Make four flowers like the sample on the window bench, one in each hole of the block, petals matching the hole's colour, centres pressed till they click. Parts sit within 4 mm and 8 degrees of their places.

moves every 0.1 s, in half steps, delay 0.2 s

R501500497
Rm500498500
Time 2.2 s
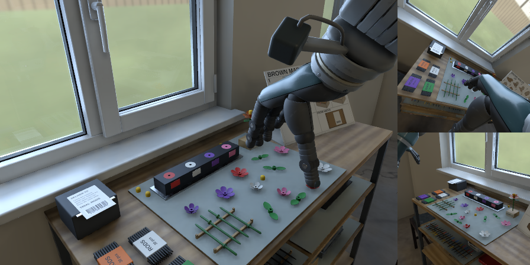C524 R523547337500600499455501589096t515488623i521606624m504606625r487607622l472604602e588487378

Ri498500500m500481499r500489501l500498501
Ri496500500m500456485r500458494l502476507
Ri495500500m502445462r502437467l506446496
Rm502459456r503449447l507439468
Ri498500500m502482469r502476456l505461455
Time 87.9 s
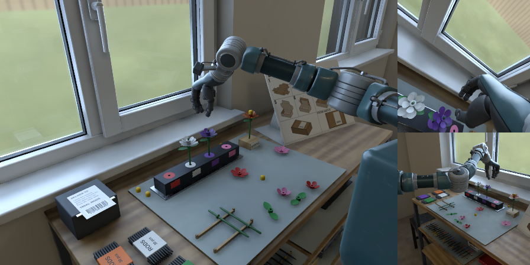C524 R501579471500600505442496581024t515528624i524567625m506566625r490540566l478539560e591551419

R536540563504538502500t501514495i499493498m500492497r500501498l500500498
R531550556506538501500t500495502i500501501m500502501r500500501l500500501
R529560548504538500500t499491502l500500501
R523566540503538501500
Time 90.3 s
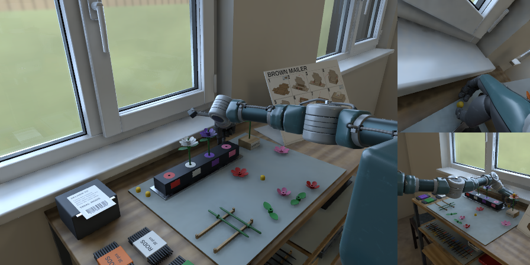C524 R515623497503599511514489598020t515529624i523565626m506564625r490540566l478539560e573567411

Rt500504501i500494500m500495500
Ri500494500m500495500
Rt500506500i500494500m500495500
Rt500508500i500494500m500495500
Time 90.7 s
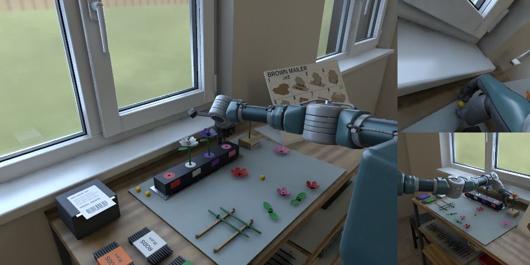C524 R515622497502599511514489598014t515531625i524560626m506560626r490540566l478539560e573567411

R502500499t500508499i500494500m500494500
Rt500504499i500494500m500499500
Rt500508497i499497498m500498498r500500499l501500499
Ri499498498r500500497l501500497
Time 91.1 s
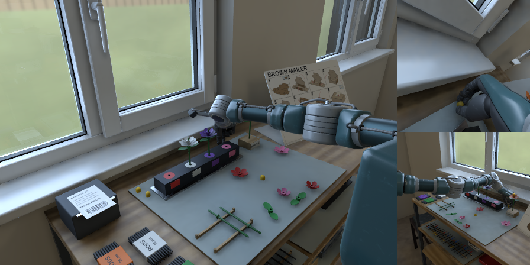C524 R515622497502599511514489598007t515534626i524555627m506557626r490540566l478539560e573567411

Rt501507498m500497498
Rr500500497
Rm500497499r500501498l500501498
hold
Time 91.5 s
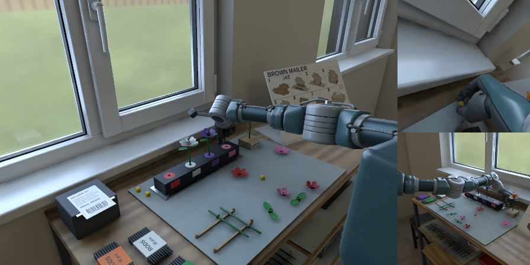C524 R515623497503599511514489598007t515535625i524556626m506557625r490540563l479539557e573567411

R500498496
R500486496
R500470496501496502500
R499442491501488502500
R499422484500482500500e544470524
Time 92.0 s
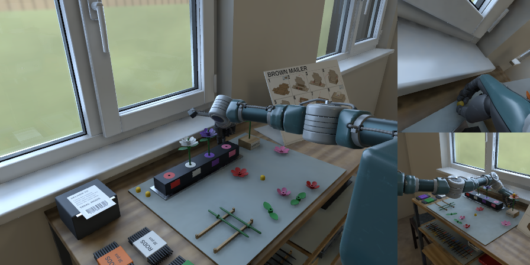C524 R515621497503599511514489598007t515535625i524556626m506558626r490541562l479540555e574566412

R494406473500476500500
R489404464500472500500
R483408451500468500500
R480418439500468500500
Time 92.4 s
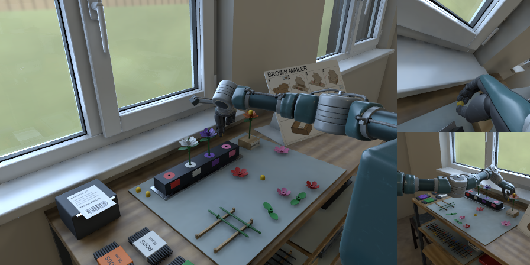C524 R514605494500599512500488599007t515535625i524556626m506558626r490541562l479540555e586560417

R475428428500468500500
R473438420499470498500e525480505
R471452414499470498500e518480505
R470464412500470500500
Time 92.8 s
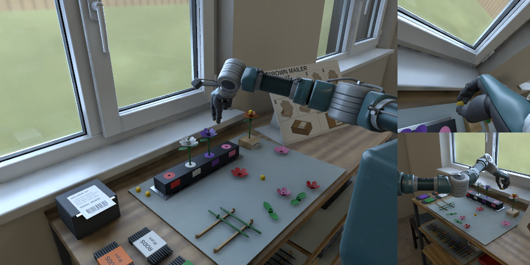C524 R509589481498599512478488597007t515535625i524556626m506558626r490541562l479540555e593556419

R473484420498474501500
R477498434498480501500
R484508456
R491512475499496498500
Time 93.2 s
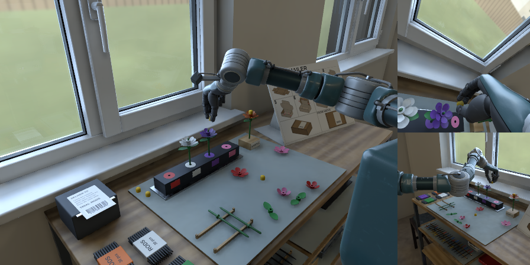C524 R503583464496599511460489591007t515535625i524556626m506558626r490541562l479540555e596555419

R497508488
R498504494
hold
hold
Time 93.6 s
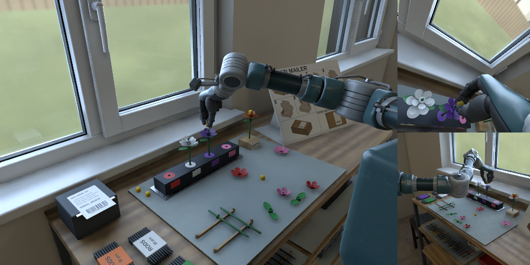C524 R502585460496599510457489589007t515535625i524556626m506558626r490541562l479540555e596556419

R499504498
R498510497501500497500
R498512497500500496500
R498510497
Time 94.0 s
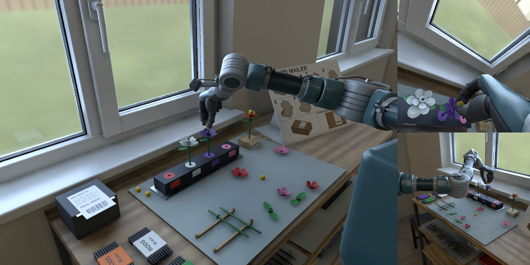C524 R502587460497599510457490590007t515535625i524556626m506558626r490541562l479540555e596556419

R500510496
R501508497
R501504497
R501502497
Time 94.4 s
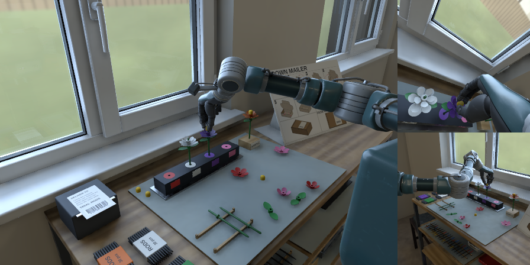C524 R502589460498600510456491590007t515535625i524556626m506558626r490541562l479540555e595557419

hold
hold
hold
hold
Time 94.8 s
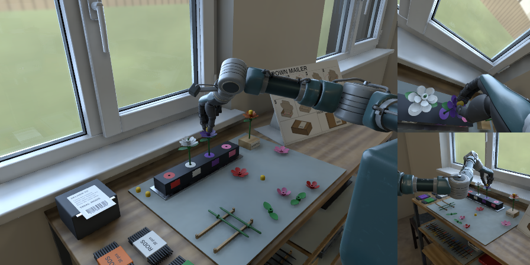C524 R502589460498600510456491590007t515535625i524556626m506558626r490541562l479540555e595557419

Rt500503499i500498499m500498499r500500499
Rt500499500i500499500m500499500r500500501
Ri500501500m500501500r500500501
Rt500499500i500502500m500502500r500500501
Rt500498500i500503500m500503500
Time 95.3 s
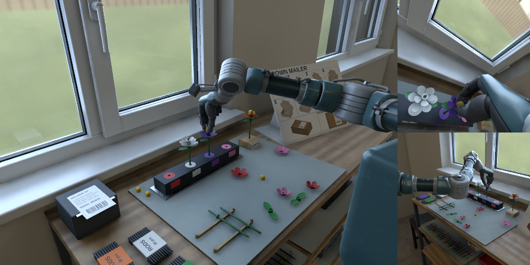C524 R502589460498600510456491590009t515533625i524556626m506558626r490541562l479540555e595557419

Rt500497500i500504500m500503500r500500499
Rt500497500i500505500m500504500r500500501l500500501
Rt500499500m500502500r500500502l500500502
hold
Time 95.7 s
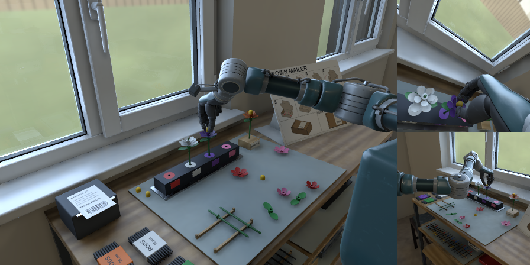C524 R502589460498600510456491590015t515531625i524560626m506562626r490541562l479540555e595557419

Rr500500502l500500502
R501492497t500498500i500502500m500502500r500500502
R498480497
R482468487500494500500l500499501
R458464472500486500500e467476497
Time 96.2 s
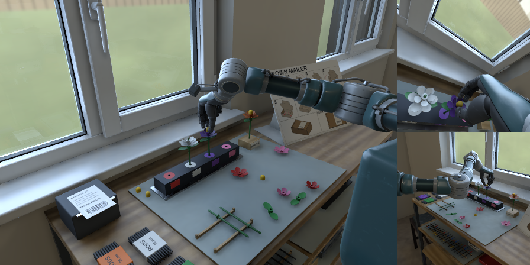C524 R502588460498600510456491590019t515530625i524563626m506564626r490541565l478540558e595557419

R434472457499478498500
R419488448498472497500l501500501
R411506446496468498500
R411518446497466499500
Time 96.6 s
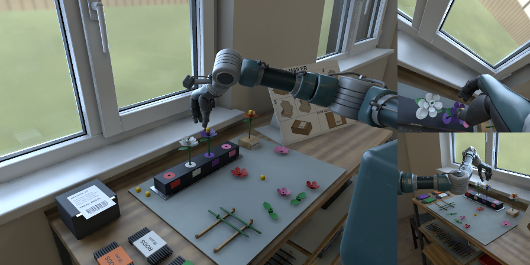C524 R492582454498600508447492584021t515529625i524564626m506565626r490541566l478539559e586553418

R413526446497466499500
R416532447499466498500e433510474
R416540447498466497500e435510468
R420546449496466498500e432514465
